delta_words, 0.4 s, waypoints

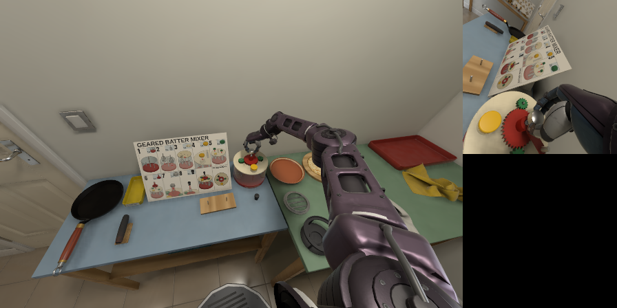R 98 510 549, 0 100 0, -94 0 34, 20, tips 13 23 104, 20 56 105, 5 56 105, -9 36 47, -18 35 43. Base. Head -21 44. Camera 706, 0 70 72, 100 0 0

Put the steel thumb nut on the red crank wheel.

R right 1 down 9 near 2 tipaway 0 close 15t501516495i499491497m500492497r500500500l500500500 B500500500
